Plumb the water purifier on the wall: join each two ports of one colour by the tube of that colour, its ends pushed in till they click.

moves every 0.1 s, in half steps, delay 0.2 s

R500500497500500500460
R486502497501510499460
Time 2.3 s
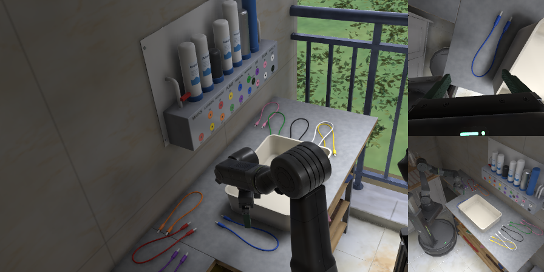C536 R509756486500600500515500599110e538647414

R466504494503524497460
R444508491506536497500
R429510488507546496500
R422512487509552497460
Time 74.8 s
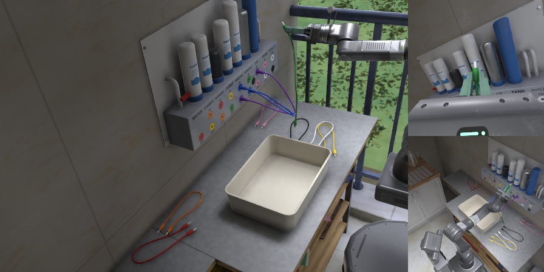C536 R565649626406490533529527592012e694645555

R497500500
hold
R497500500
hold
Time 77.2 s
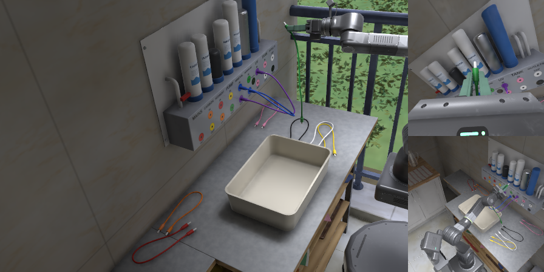C536 R566647619411513544544551574012e701646555

R464524437433506506500
R453534432433502506500
R437548424438500505500
R427562423446498502500
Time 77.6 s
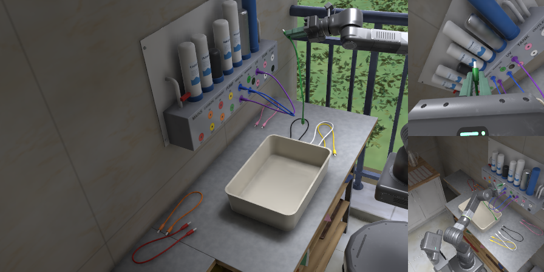C536 R561651606413529539544581539012e698645559

R421576429463496497500
R423584438480494491500
R426592450500490486500
R431598461517486480500
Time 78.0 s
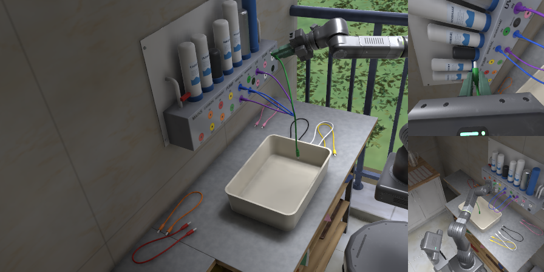C536 R545666590412541525544589510012e684644560

R442596475534482472500
R456590490546478466500
R472578500548476461500
R483568505547476457500
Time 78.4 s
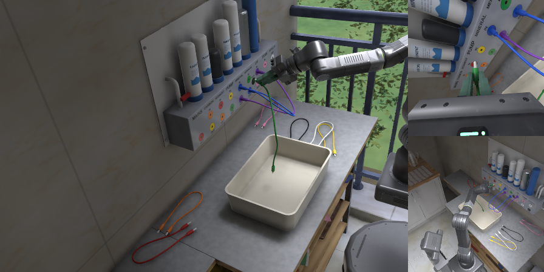C536 R530687583418552524558576530012e666645559

R491560508543474455500
R494556511540472455500
R489554514536470454500
R481552518530470456500
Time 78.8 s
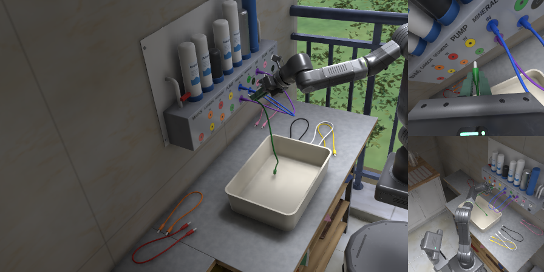C536 R526702584433568530567538563012e654648558

R470548527522476465500
R462540532514482475500
R464530529507490487500
R473518524503496494500
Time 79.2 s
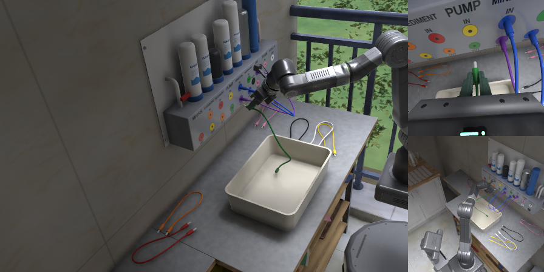C536 R520714589449579533559504581012e638654559

R487504513
R499500504
hold
hold
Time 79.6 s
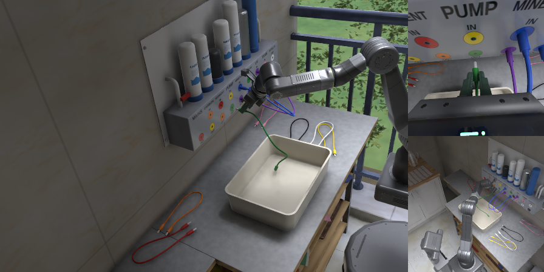C536 R514718593452581533556500583012e633656560

hold
hold
R506496500
hold
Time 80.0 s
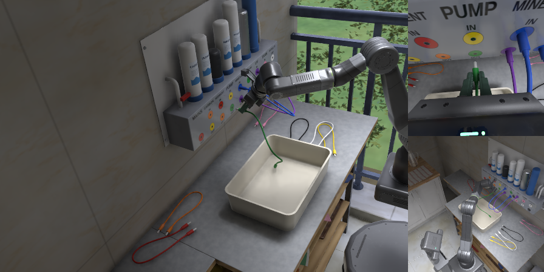C536 R515718593451581533556500583012e633656560

R506496500
hold
hold
hold
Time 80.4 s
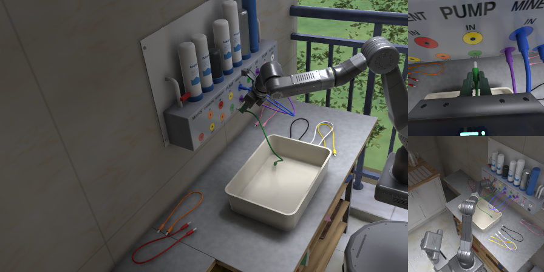C536 R515717593451581533556500583012e633656560

hold
hold
hold
hold
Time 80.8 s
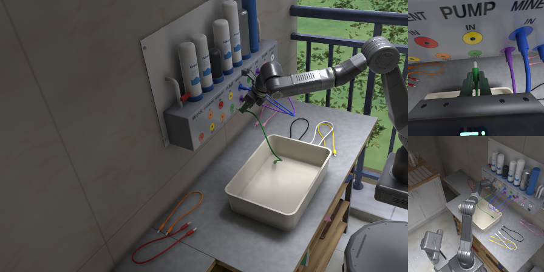C536 R515717593451581533556500583012e633656560

hold
R493498510
R483498517
R483498517
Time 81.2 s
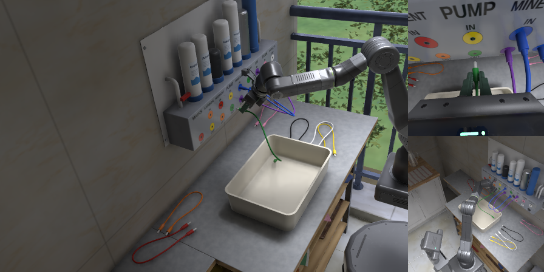C536 R515717593451581533556500583012e632656560

R489498511
R491498508
R491496508
R491498508
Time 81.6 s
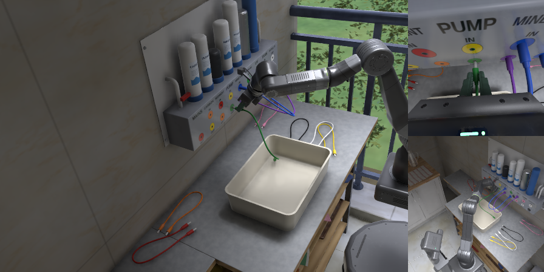C536 R511717596451581533556500583012e629658561

R491496508
R491496508
R494496508501498504500
hold
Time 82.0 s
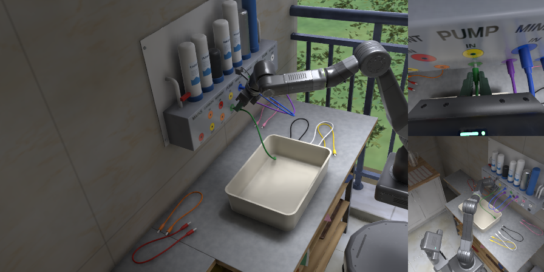C536 R510717597452582533556500583012e627660561

hold
hold
R490496510503500503500
R483496517504500504500
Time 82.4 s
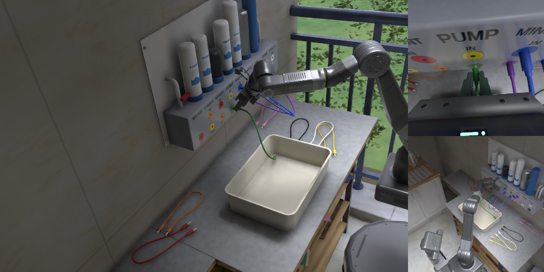C536 R509717598451581532555500583012e627659562

R477496522504500507500
R473496524504500510500
R473496524
hold
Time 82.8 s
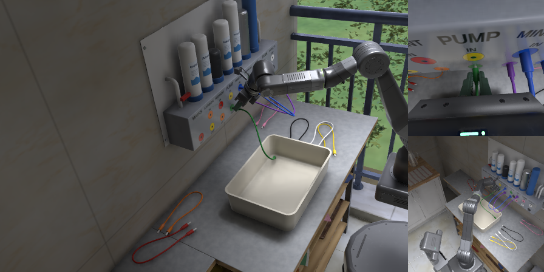C536 R509717598452581533555499583012e626660562

hold
hold
hold
R494496508503500503500
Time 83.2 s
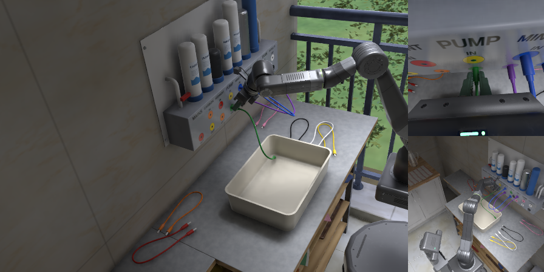C536 R508717599451581533555500583012e625661562

R506496500500500500500
R509496497
R510496499
hold
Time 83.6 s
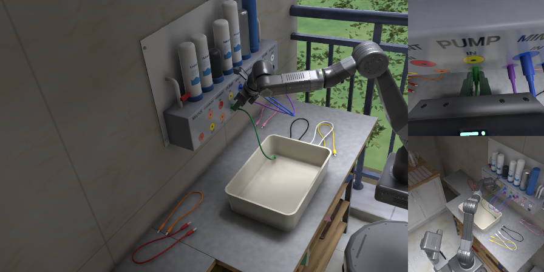C536 R508717599451581533555500583012e626660562

R508496500499502499500
hold
hold
R506496500499502499516
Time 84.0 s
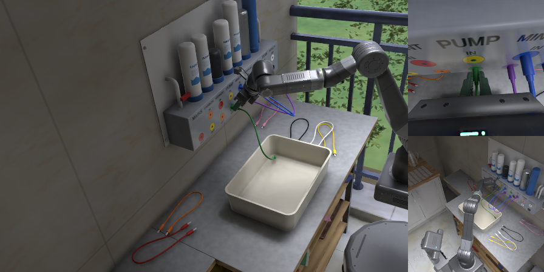C536 R508717599451581533555500583012e626660562

R504496501
hold
hold
hold
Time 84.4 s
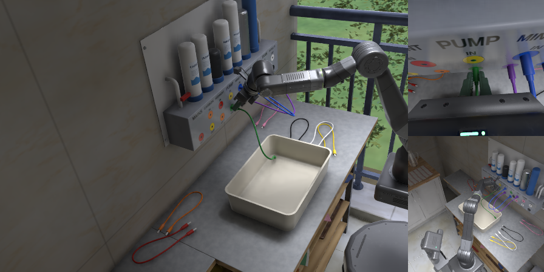C536 R508717599451581533556500583012e626660562

hold
hold
hold
hold
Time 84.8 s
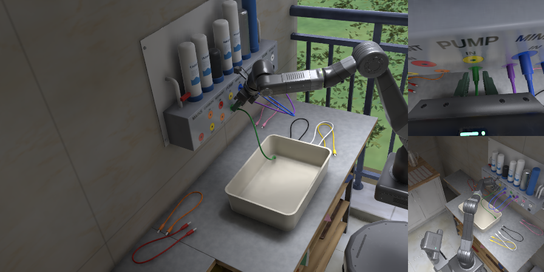C536 R508717598451581533556500583028e626660562

R521470485497500503500
R541442465490500504500
R559438443469504514500
R562460428446506522500
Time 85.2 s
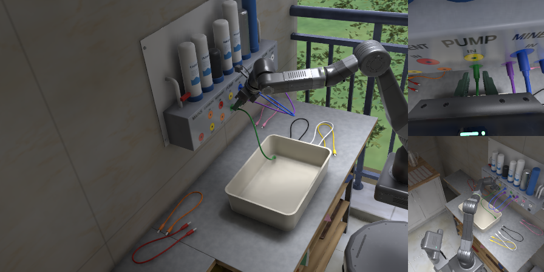C536 R512711595450581530556504583028e631657561

R554484427436510526500
R542506431432516528500
R539516437430522526500
R544518440429526525500
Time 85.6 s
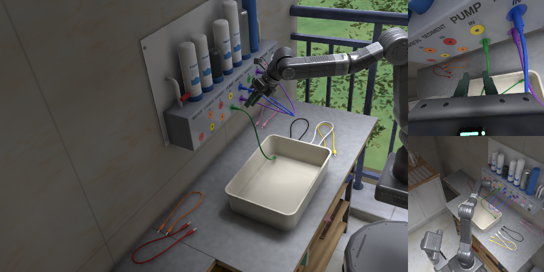C536 R523707579436576499557549566028e650649561

R553528440429532525500
R557540444432538522500
R551552458442542521500
R541558474453544521500
